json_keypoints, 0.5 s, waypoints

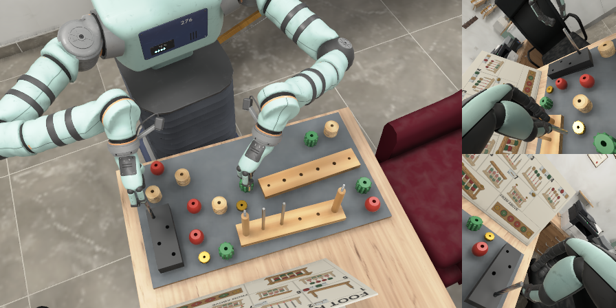R 496 -237 187, 0 0 -100, 93 -36 0, 22, tips 13 22 104, 17 57 106, 3 57 105. L 556 1 159, 0 -1 -100, -51 86 -1, 0, tips 13 -34 104, 18 -46 105, 3 -47 105. Camera 990 -202 1077, -47 18 -86, 43 90 -5
{"right": {"points": [495.9, -237.3, 307.1, 476.2, -229.5, 187.1, 515.7, -245.0, 187.1], "thumb": [13.0, 21.9, 104.3], "index": [17.4, 56.7, 105.6], "middle": [3.1, 57.0, 105.5]}, "left": {"points": [556.1, 2.2, 279.1, 551.3, 10.1, 159.0, 561.6, -7.1, 159.1], "thumb": [13.3, -33.8, 104.4], "index": [18.0, -46.0, 105.4], "middle": [3.3, -46.6, 105.4]}}

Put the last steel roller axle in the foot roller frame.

{"right": {"points": [496.1, -237.5, 307.0, 476.2, -229.8, 187.0, 515.9, -245.4, 187.1], "thumb": [13.0, 21.7, 104.3], "middle": [3.1, 56.5, 105.4]}, "left": {"points": [637.6, 74.8, 276.7, 632.0, 82.7, 156.7, 644.0, 66.7, 156.7], "thumb": [13.1, -38.6, 102.6], "index": [17.8, -43.9, 105.6], "middle": [3.5, -45.5, 104.5]}}
